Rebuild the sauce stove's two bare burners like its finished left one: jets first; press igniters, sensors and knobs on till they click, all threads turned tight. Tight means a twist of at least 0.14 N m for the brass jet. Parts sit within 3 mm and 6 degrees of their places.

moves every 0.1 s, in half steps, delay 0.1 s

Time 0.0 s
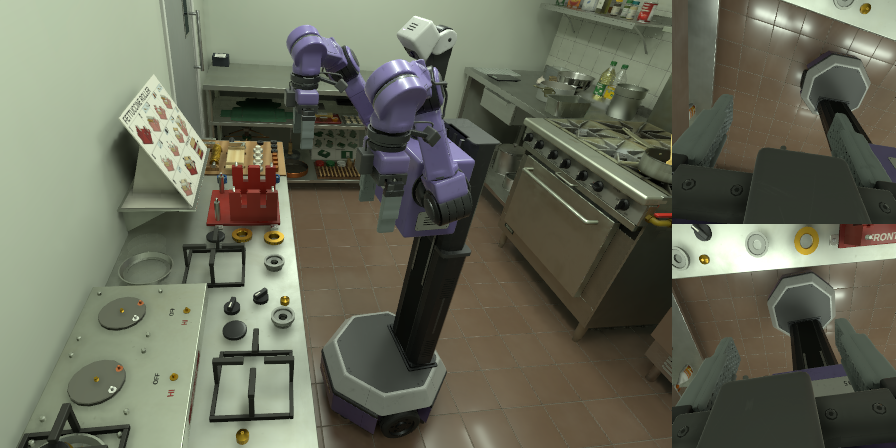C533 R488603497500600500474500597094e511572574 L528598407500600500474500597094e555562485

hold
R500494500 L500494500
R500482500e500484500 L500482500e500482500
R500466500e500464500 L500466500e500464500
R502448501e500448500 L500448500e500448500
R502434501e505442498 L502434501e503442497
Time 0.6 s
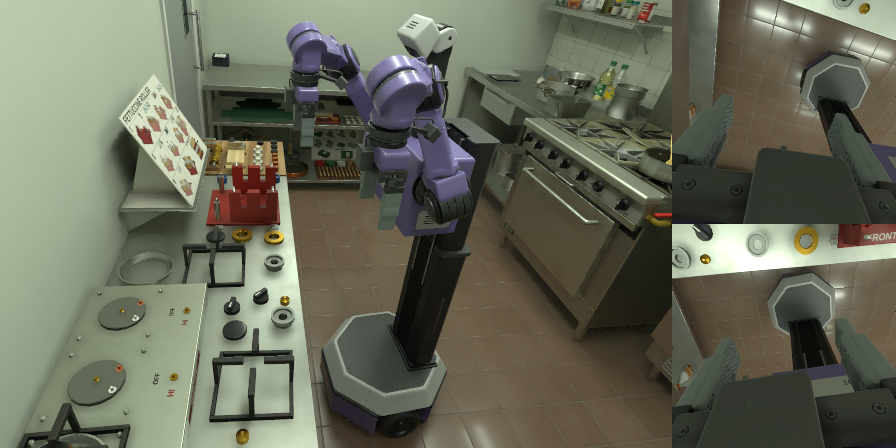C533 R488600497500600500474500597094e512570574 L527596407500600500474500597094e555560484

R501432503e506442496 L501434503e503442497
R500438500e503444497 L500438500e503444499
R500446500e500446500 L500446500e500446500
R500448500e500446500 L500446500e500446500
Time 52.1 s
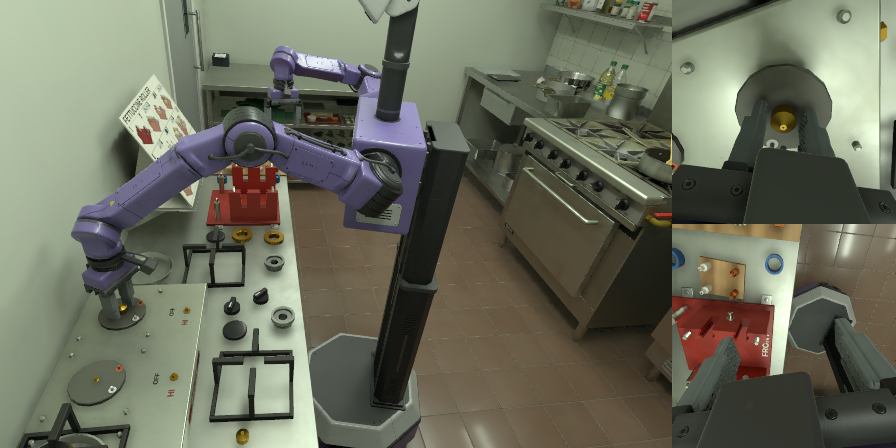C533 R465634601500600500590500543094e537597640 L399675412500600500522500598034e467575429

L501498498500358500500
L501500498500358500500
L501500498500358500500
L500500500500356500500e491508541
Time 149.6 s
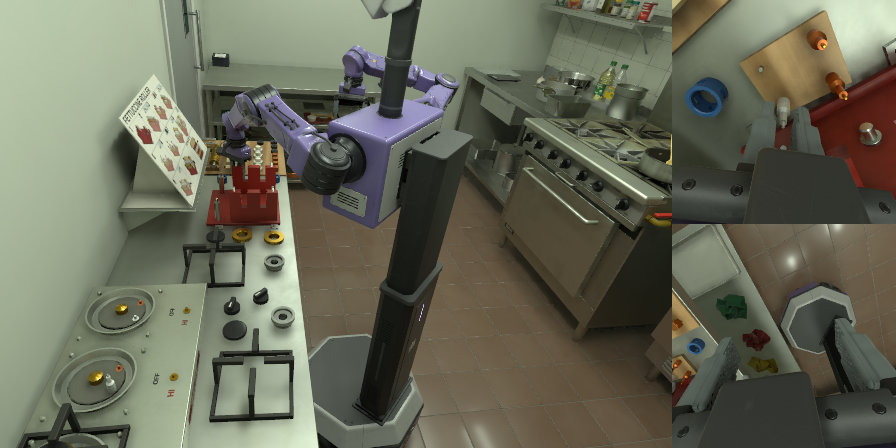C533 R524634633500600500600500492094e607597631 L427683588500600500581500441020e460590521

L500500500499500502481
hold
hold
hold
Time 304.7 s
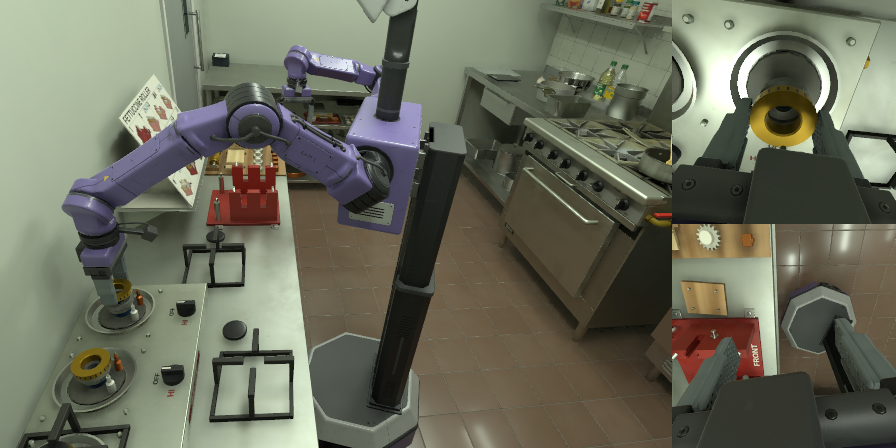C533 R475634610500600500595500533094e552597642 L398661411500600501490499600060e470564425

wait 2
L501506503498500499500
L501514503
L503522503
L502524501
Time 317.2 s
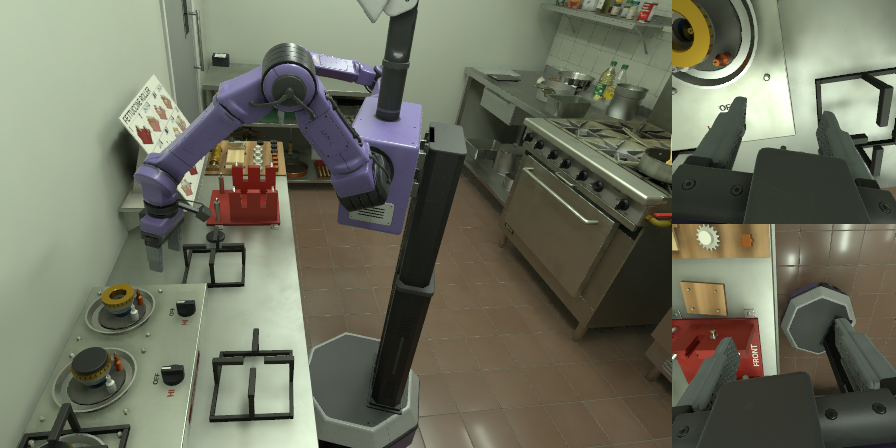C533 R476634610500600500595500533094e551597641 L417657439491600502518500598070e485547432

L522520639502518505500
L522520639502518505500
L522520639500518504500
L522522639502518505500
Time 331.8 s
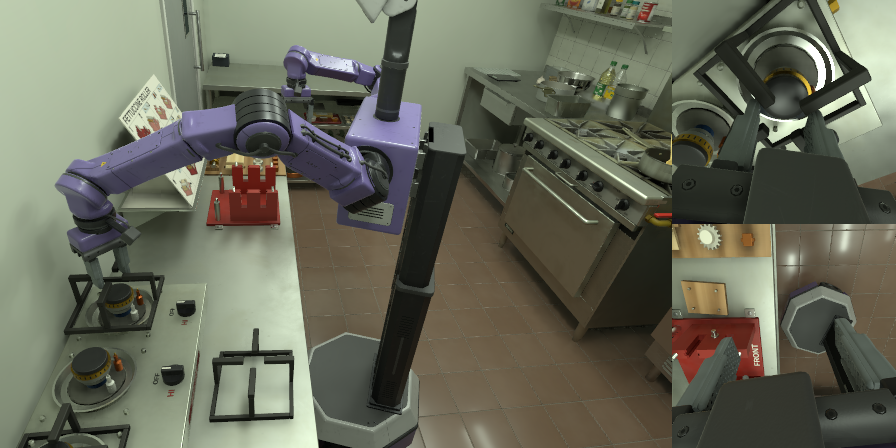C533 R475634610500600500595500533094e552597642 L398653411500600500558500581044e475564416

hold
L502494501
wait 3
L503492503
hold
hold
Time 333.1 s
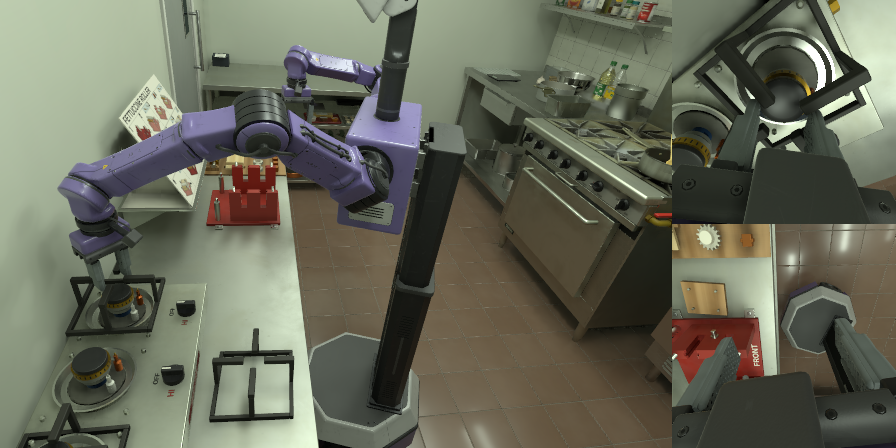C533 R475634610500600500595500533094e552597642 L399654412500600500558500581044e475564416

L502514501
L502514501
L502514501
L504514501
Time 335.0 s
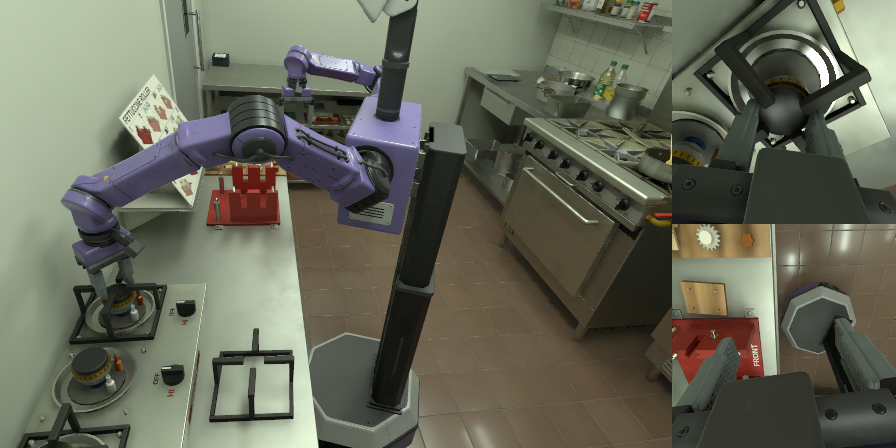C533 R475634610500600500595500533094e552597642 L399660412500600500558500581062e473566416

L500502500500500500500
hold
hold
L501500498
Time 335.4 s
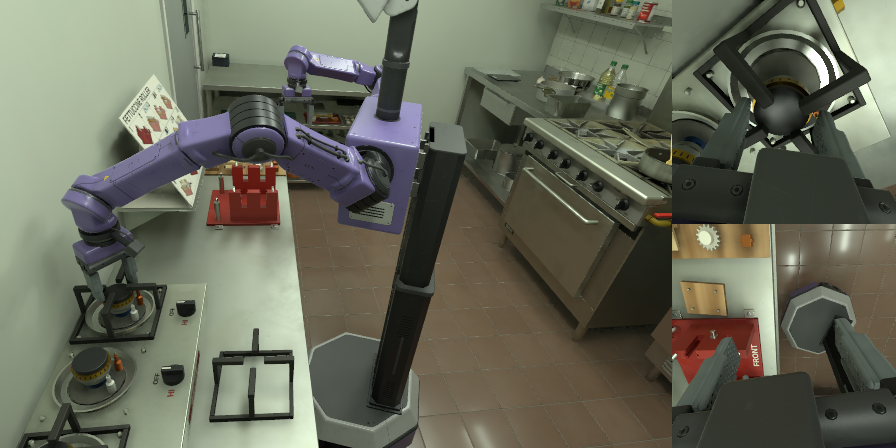C533 R475634610500600500595500533094e552597642 L399660412500600500558500581062e473566416

hold
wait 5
L500478500
L505456498500496500500
L524442488500488500500
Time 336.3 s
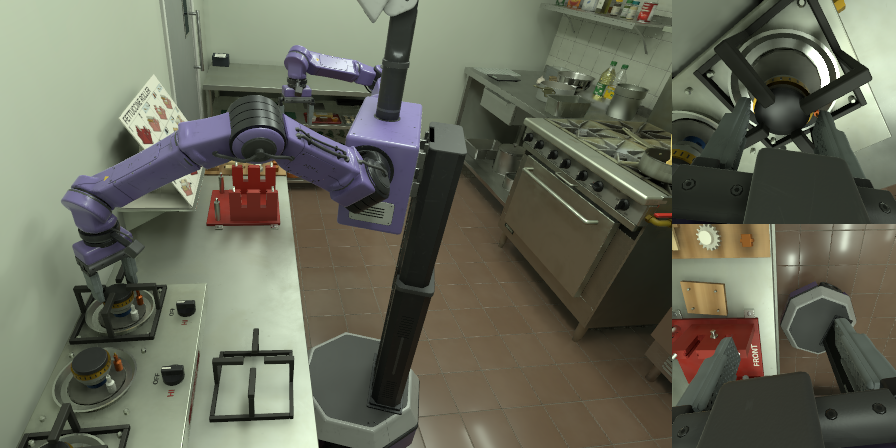C533 R475634610500600500595500533094e552597642 L399659412500600500558500581062e473566416

L546446475500476500500
L561462468500466500500e556458483
L565480465500458500500e552462486
L569496464500454500500e549466489
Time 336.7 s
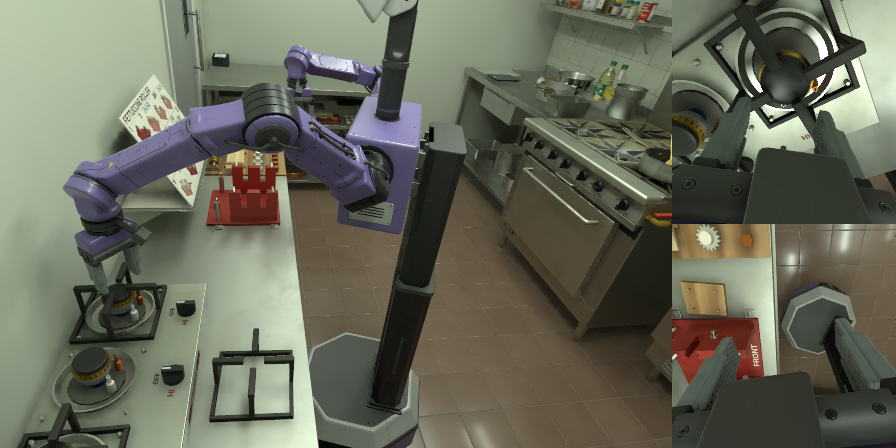C533 R475635610500600500595500533094e551597642 L404651408500600500549500587062e480560414

L572506461500450500500e548468492
L580510458501450498500e550468493
L587512456501450498500e551470496
L591512457501452498500e547468505
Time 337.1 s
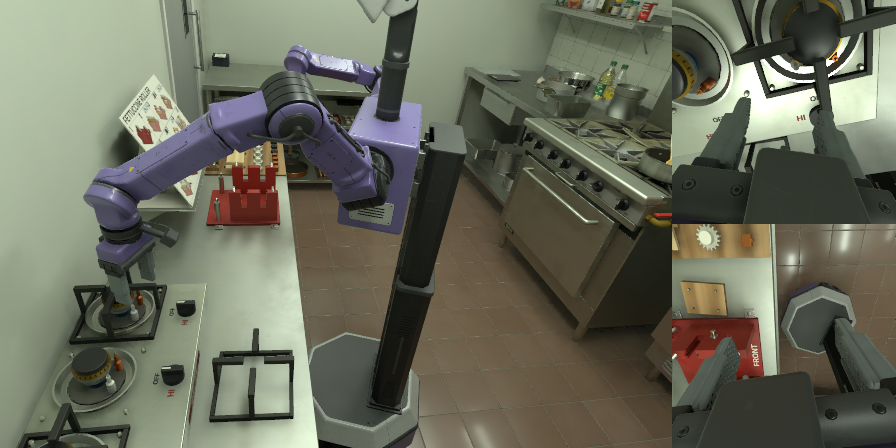C533 R475634610500600500595500533094e551597642 L418651401500600500520500598062e491553412

L592514460500452500500e540464524
L593514463498452499500e527460540
L593514463498452499500e519462550
L594512467499452497500e512466554
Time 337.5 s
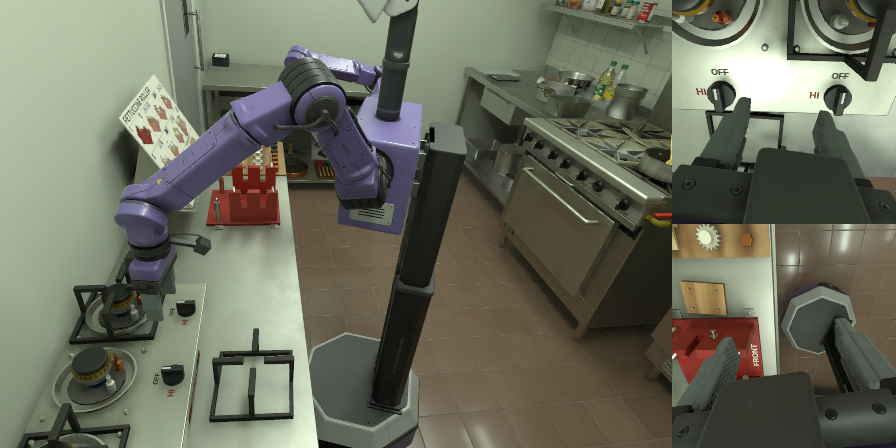C533 R476634610500600500595500533094e551596642 L433653394500600500492500600062e497546417

L596514468501452498500e507472554
L597514470500452500500e504476553
L598514473500452500500e500480551
L597514477500452500500e495486547
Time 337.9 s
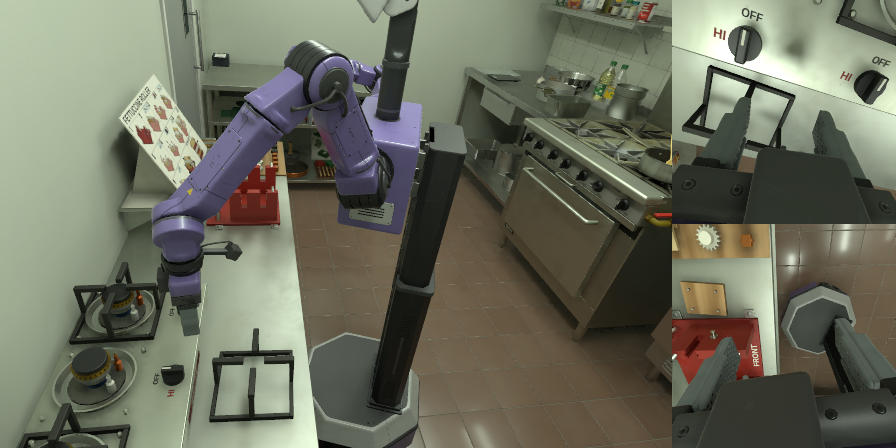C533 R475634610500600500595500533094e551597642 L449656389500600500465500594062e498542426

L591516479501450498500e488492543
L584518483499450497500e480498537
L577522484499452497500e473504531
L570530484498456499500e473508515
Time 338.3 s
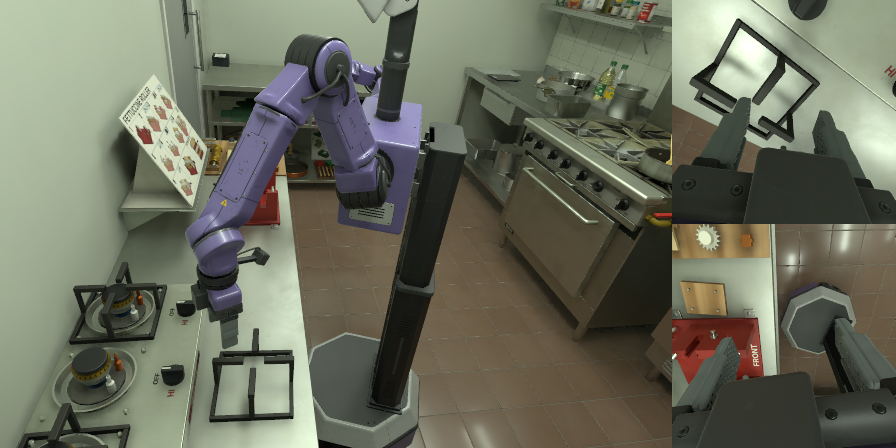C533 R476634610500600500595500533094e551597642 L464658385500600500440500580062e496541432

L566540484500462500500e479512494
L554546488500472500500
L537548493500482500500
L519534496500490500500
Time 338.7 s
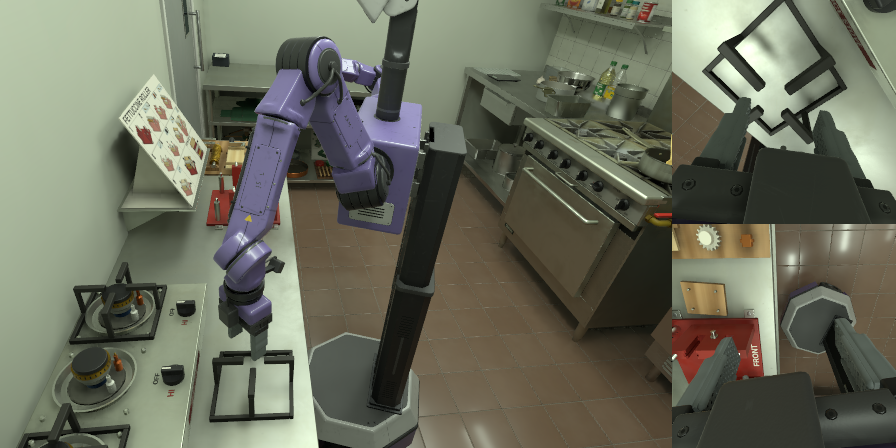C533 R475635610500600500595500533094e552597642 L474664383500600500426500567062e493543431

hold
L502506501
hold
hold
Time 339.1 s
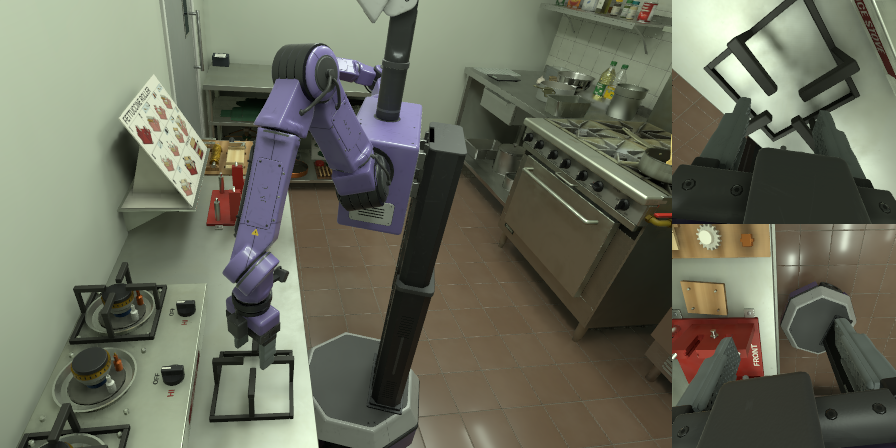C533 R475634610500600500595500533094e552597642 L476668383500600500423500563062e492544428

hold
L498514499
L498526499
L497536501
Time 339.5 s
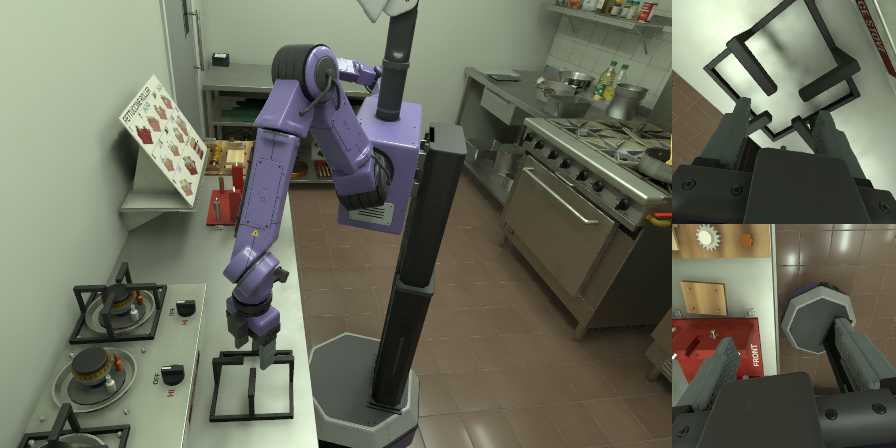C533 R476634610500600500595500533094e552597642 L476669383500600500423500563062e492544427

L499536502
L500524500
hold
L500504500
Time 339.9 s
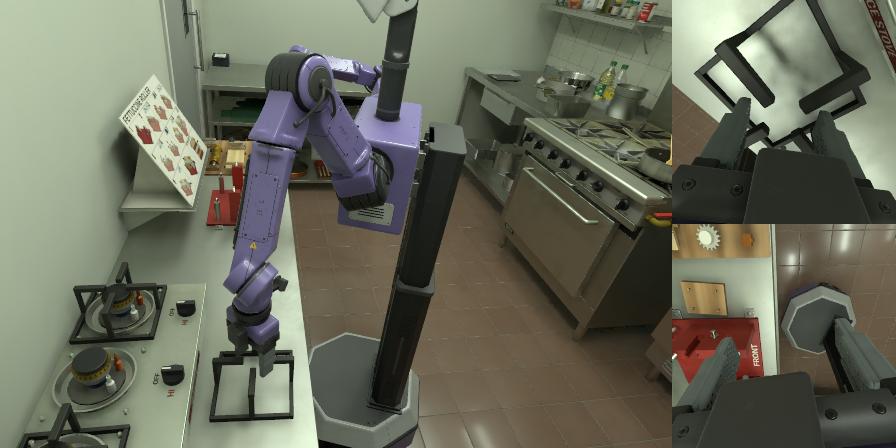C533 R475634610500600500595500533094e552597642 L476675383500600500423500563062e490547423

hold
L500500500500500500460
L500500500500500500460
L500500500500500500460
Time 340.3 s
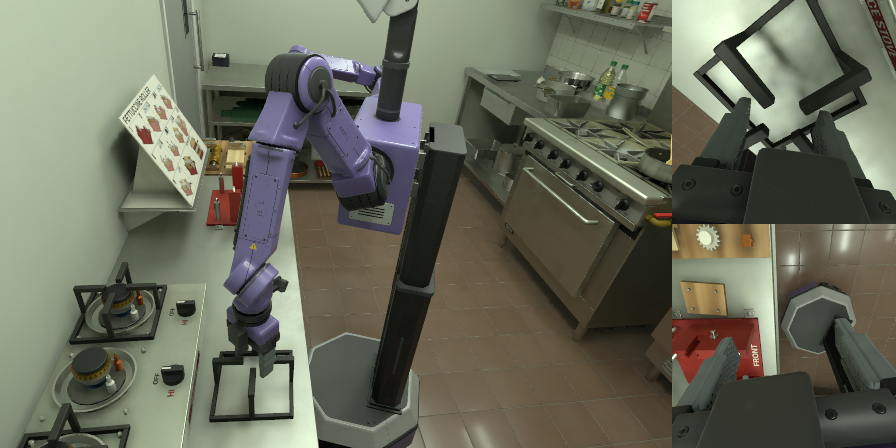C533 R475634610500600500595500533094e552597642 L476675383500600500423500563045e490547423

L500500500500500500490
L500500500500500500490
L500500500500500500490
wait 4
L500478500500502500500
L498452499500506500500
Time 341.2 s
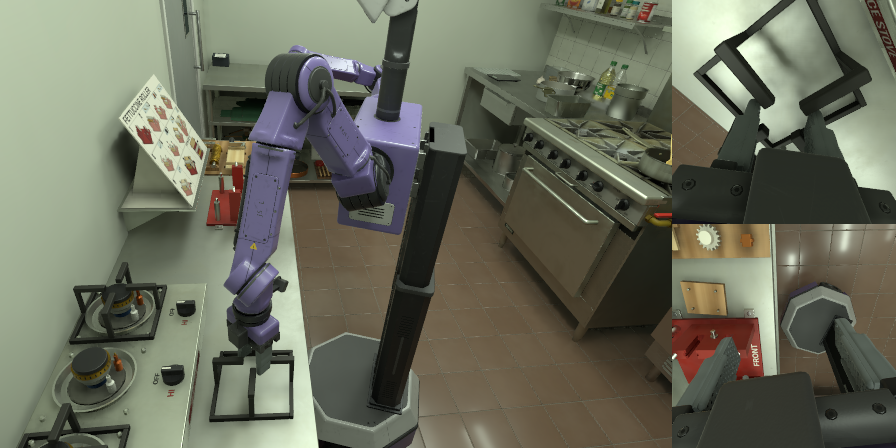C533 R475634610500600500595500533094e551597642 L476675383500600500423500563045e490547423

L494414498500516500500
L489384496498524499500e522460589
L477366493498532499500e506470603
L461366490497538501500e490484599
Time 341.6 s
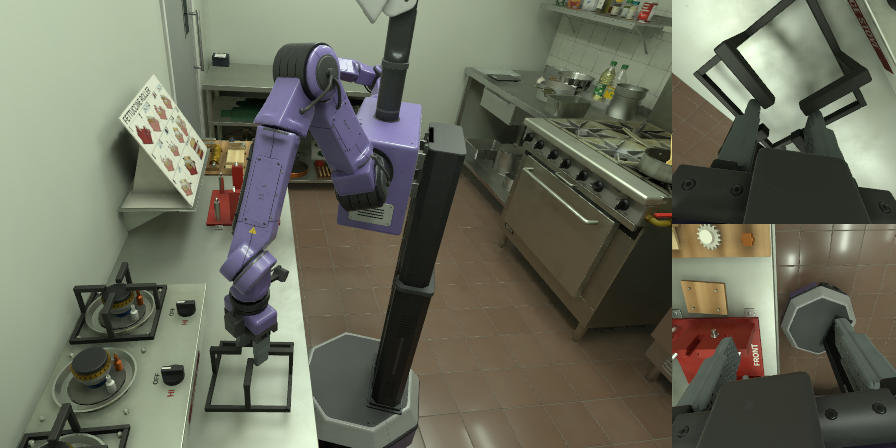C533 R475634609500600500595500533094e551597641 L475665382500600501427500569045e494543430

L444386485499544502500e489494569
L432412481497548501500e483504540
L422436475498548499500e475514514
L414452472498548499500e471518493
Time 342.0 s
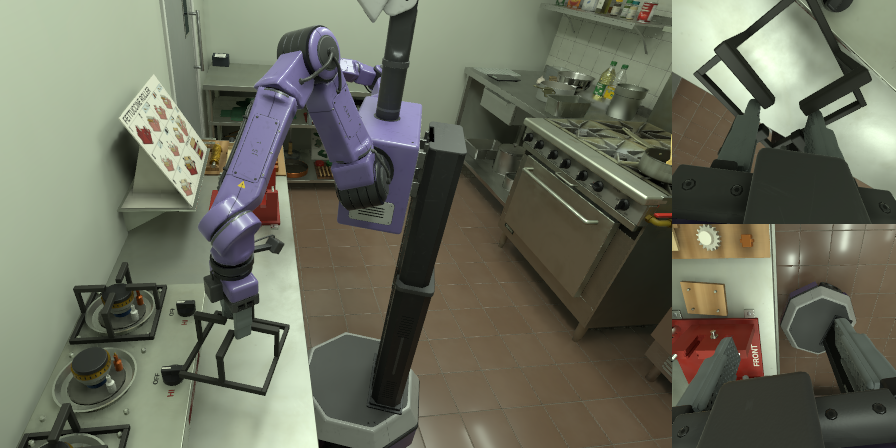C533 R475635610500600500595500533094e552596642 L467645380500600500445500584045e492541443

L406464473499548502500e473520475
L401470473499548502500
L398472476499548502500
L398472476499548502500
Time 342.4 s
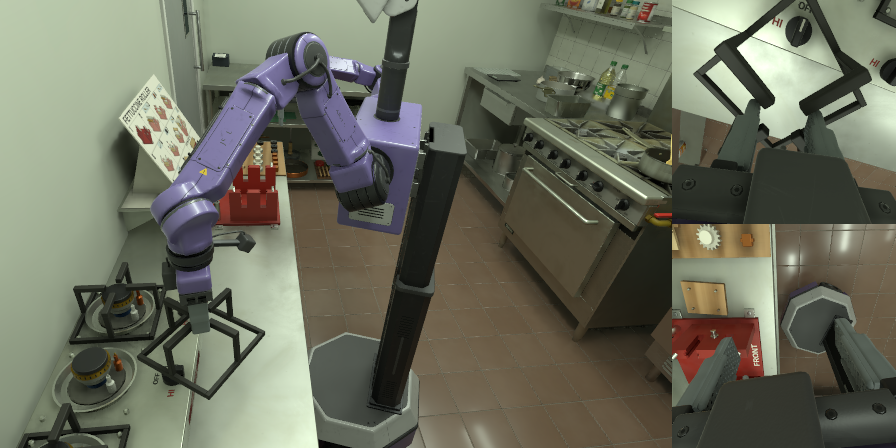C533 R475634610500600500595500533094e552597642 L452639376501600500471500596045e488544440

L397472478499548502500
L396474480499548502500
L398474483499548502500
L396476486499548502500
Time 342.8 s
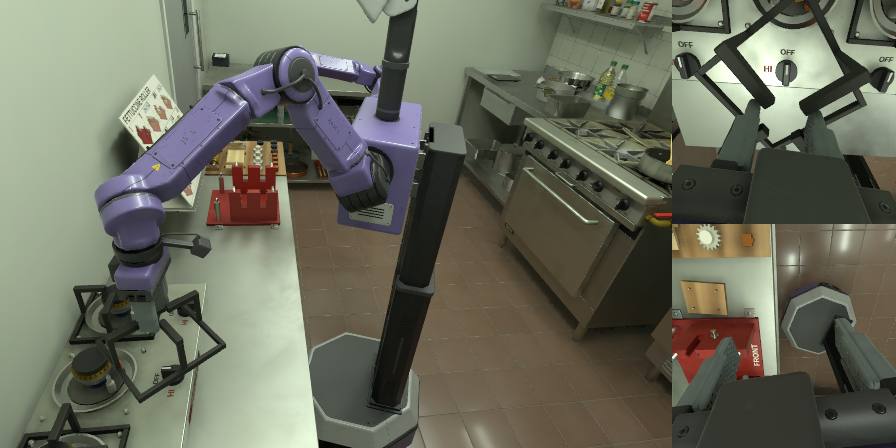C533 R475634610500600500595500533094e552597642 L435636372501600500499500600045e483549433

L402482488499548502500
L410494489499548502500
L418514490499548502500
L428538492499546502500
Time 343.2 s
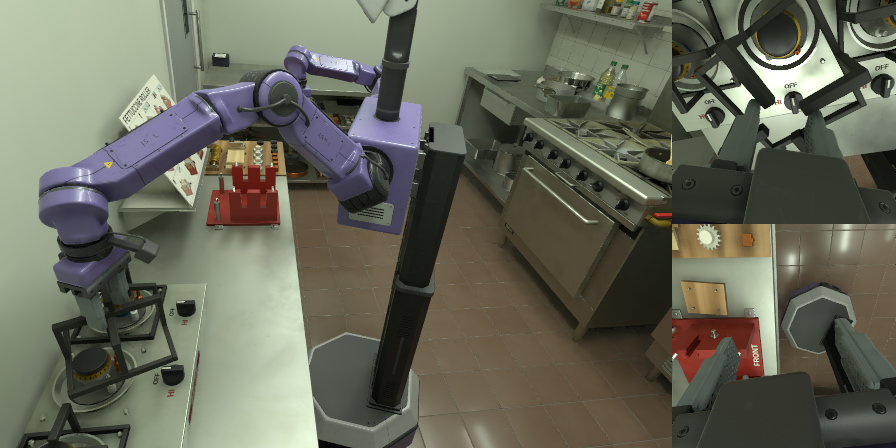C533 R475634610500600500595500533094e552597642 L416634370501600500531500595045e475559423

L442568495499544502500
L458590497499538502500
L475588499500528500500
L489570500500518500500
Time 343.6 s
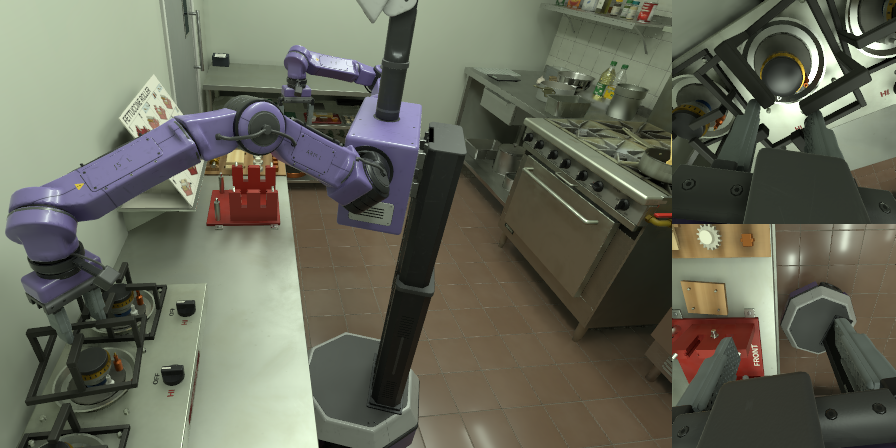C533 R475634610500600500595500533094e552597642 L407643368500600500552500586045e471567420

L497538501500510500500
hold
L503498503
L503494503
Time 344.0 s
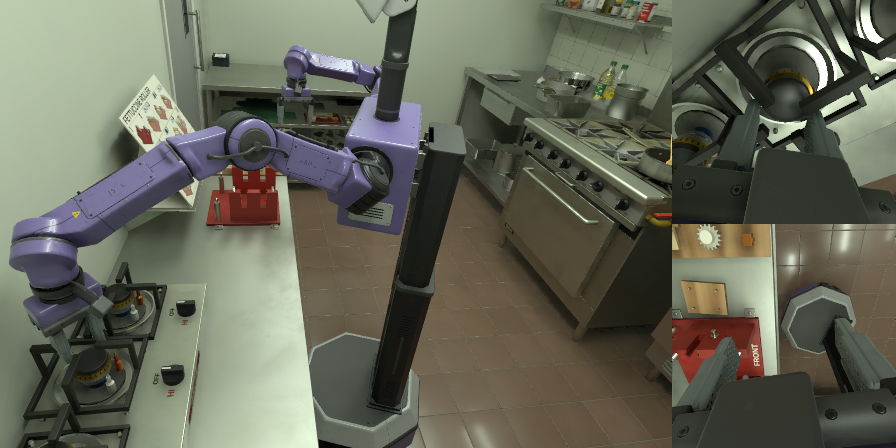C533 R475634609500600500595500533094e552597642 L405654368501600500559500581045e468572418

hold
hold
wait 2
L503492503
L503490503
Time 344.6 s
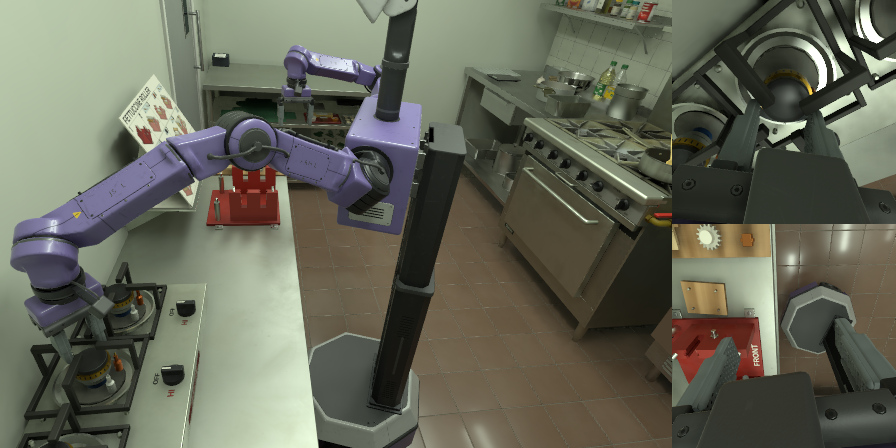C533 R475634610500600500595500533094e551597642 L405654368500600500559500581045e468572418

L503492503
hold
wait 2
L501500503
L502508501
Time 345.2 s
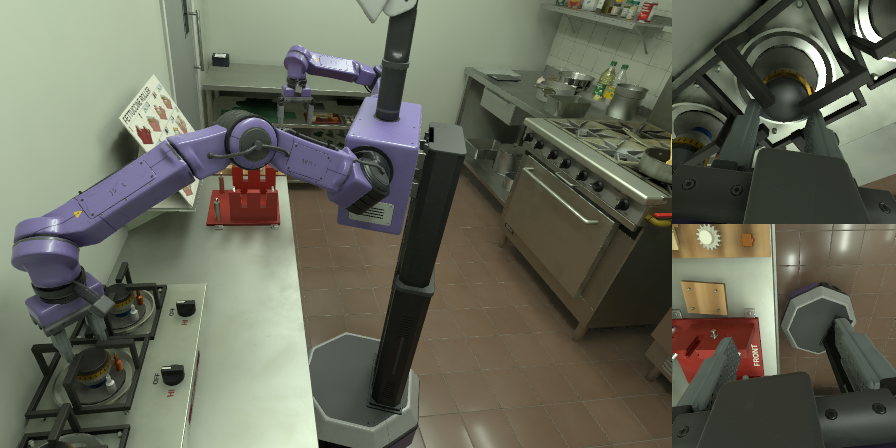C533 R475634610500600500595500533094e552597642 L406654368500600500559500581045e468572418

L502516501
L502520501
L502520501
L501518503501500503500
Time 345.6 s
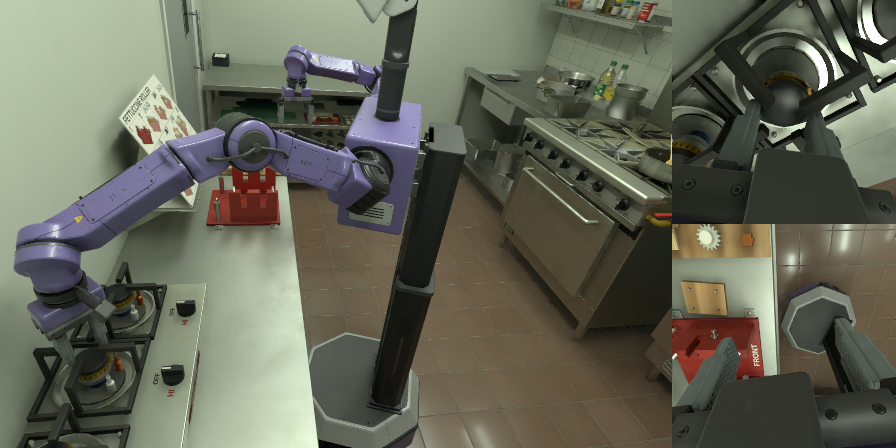C533 R475634610500600500595500533094e552597642 L405657368500600500559500581045e468573418

L503510503
hold
L504494501500500500500
hold
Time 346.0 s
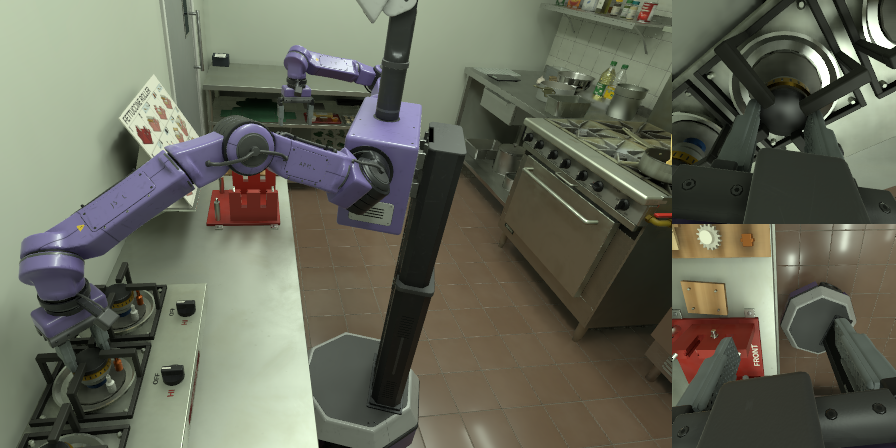C533 R475634610500600500595500533094e552597642 L406660369500600500559500581045e467574417

L502494501
hold
L501498503500500500518
hold
hold
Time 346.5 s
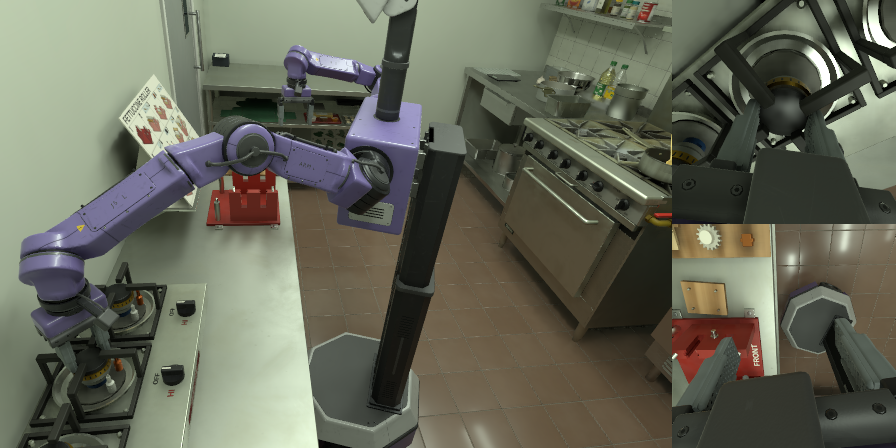C533 R475634610500600500595500533094e552597642 L405660368500600500559500581059e467574417

hold
hold
L501502498
hold
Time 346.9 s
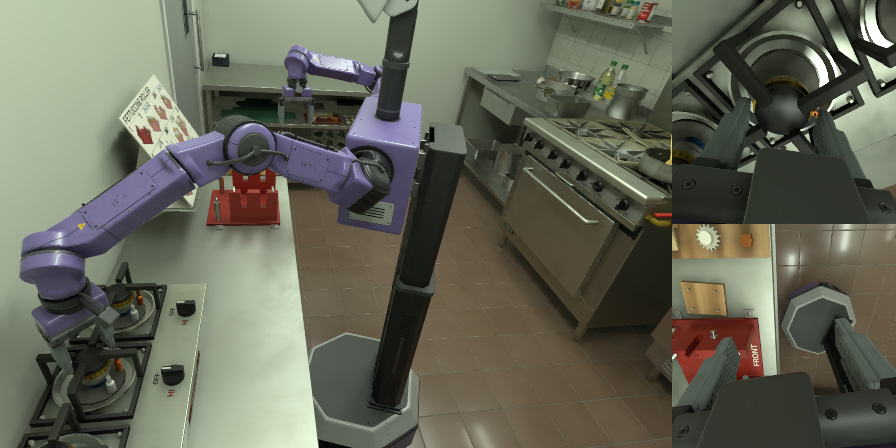C533 R475634610500600500595500533094e552597642 L406659369500600500559500581063e467574417

hold
hold
hold
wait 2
L498500499
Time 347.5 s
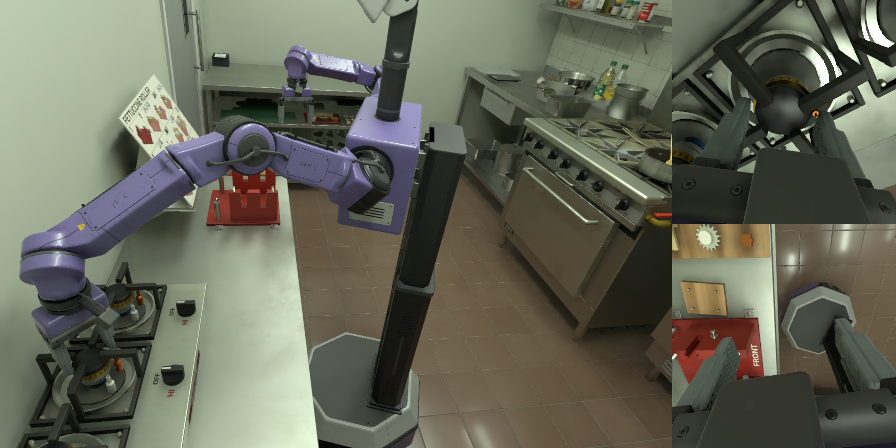C533 R475634610500600500595500533094e552597642 L406660369500600500559500581063e467574417

L498502499
hold
hold
hold
hold
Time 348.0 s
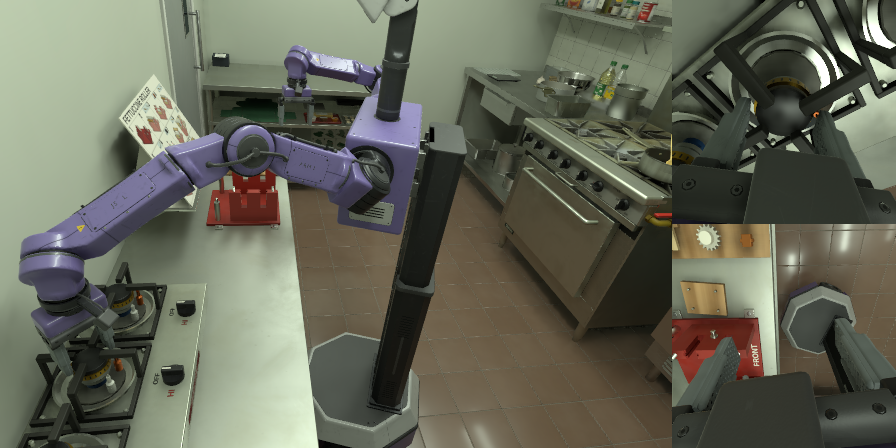C533 R475634610500600500595500533094e552597642 L405660369500600500559500581063e467575417

L500480500
L502460501
L514434509
L531422520
L556424538e541412543
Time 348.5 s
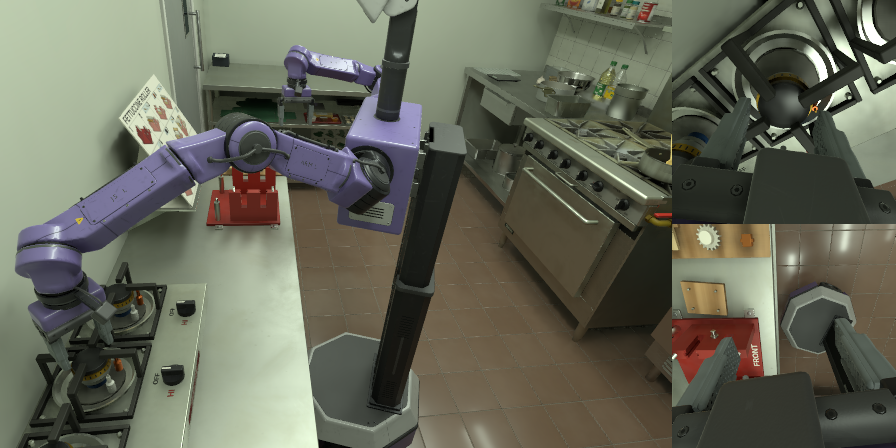C533 R475634610500600500595500533094e552597642 L406655369500600500559500581063e468572417

L578438553500500500507
L596456564
L602472571
L605484572
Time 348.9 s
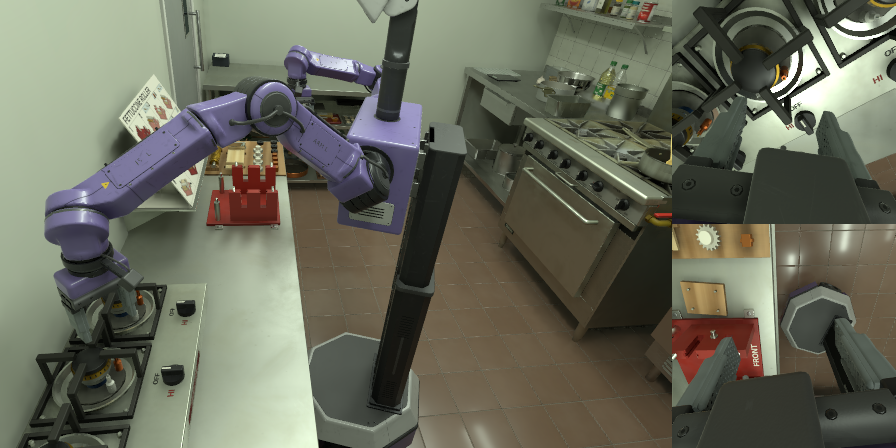C533 R475634610500600500595500533094e551597641 L417644376499600500559501581070e477556425

L605492572
L602496569
L594498563e557456558
L574500552e539470555
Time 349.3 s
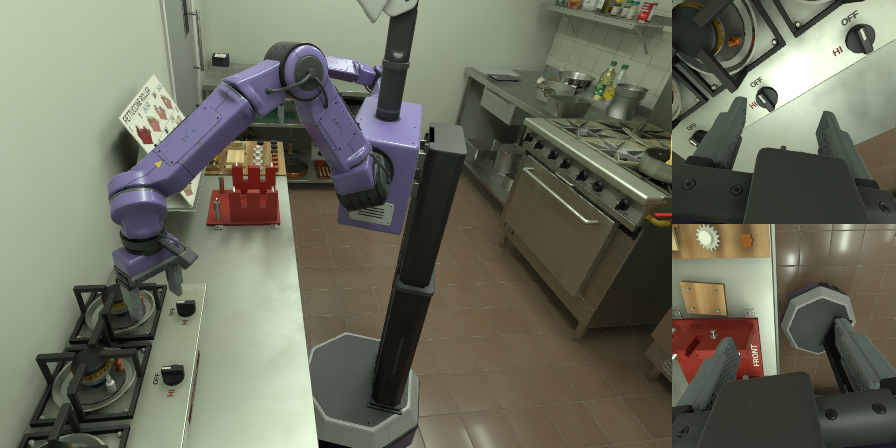C533 R475634610500600500595500533094e551597641 L434642388499600500559501581070e489544435

L554500538e521482553
L533500521e508492535
hold
hold
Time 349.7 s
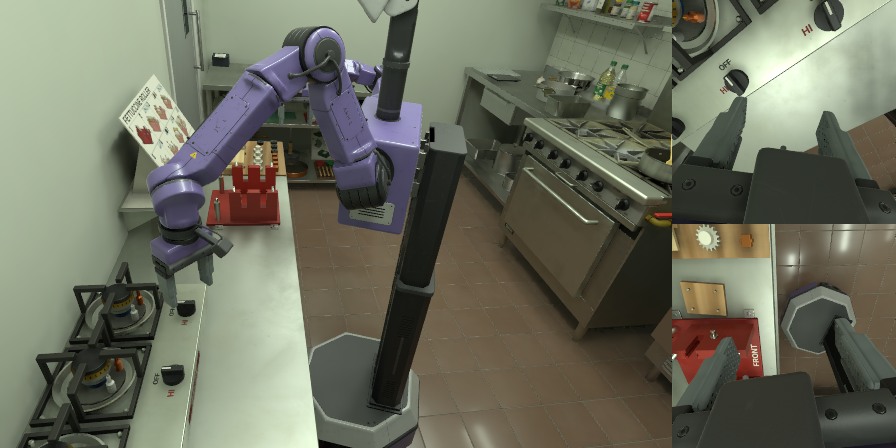C533 R476634610500600500595500533094e551597642 L444642395499600500559501581070e494540444

hold
hold
hold
hold
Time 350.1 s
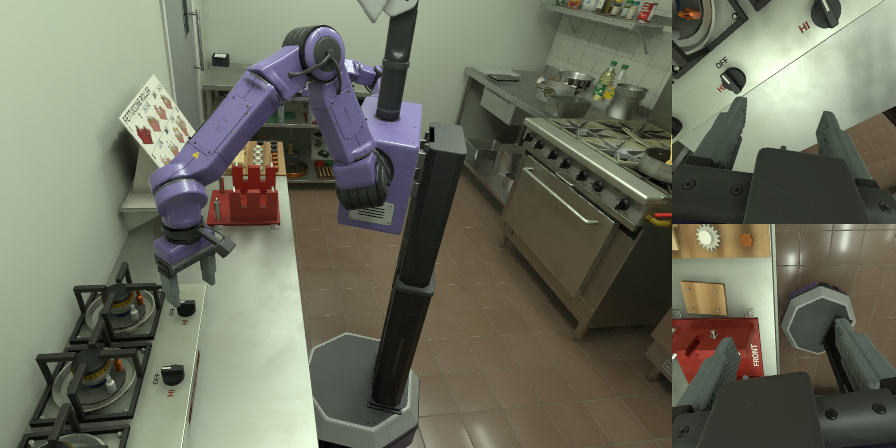C533 R475634610500600500595500533094e552597642 L445642395500600500559500581070e494540444

hold
hold
hold
hold
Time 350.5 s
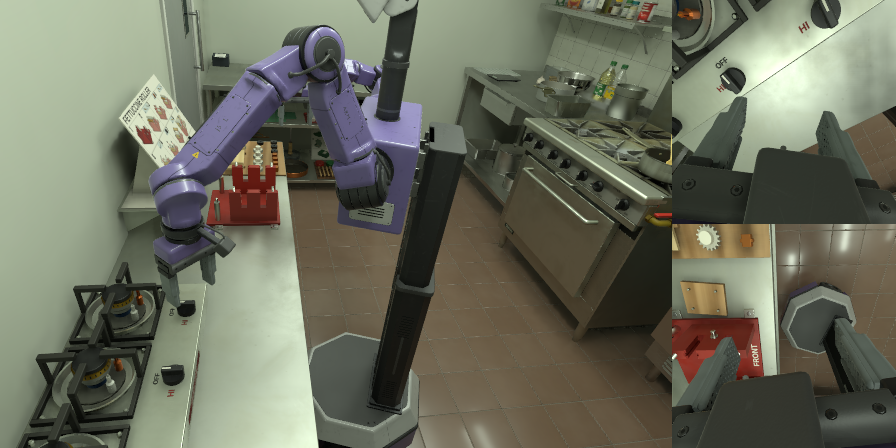C533 R475634610500600500595500533094e552597642 L445642395500600500559500581070e494540444

hold
hold
hold
hold
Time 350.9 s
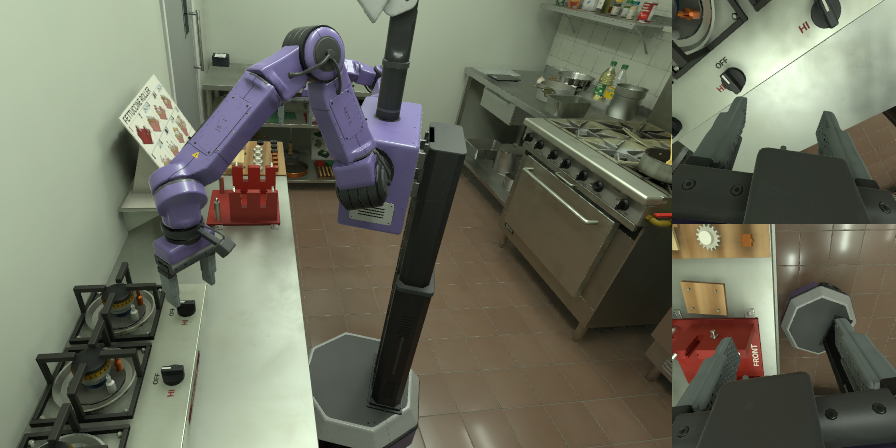C533 R475634610500600500595500533094e552597642 L445642395500600500559500581070e494540444

done
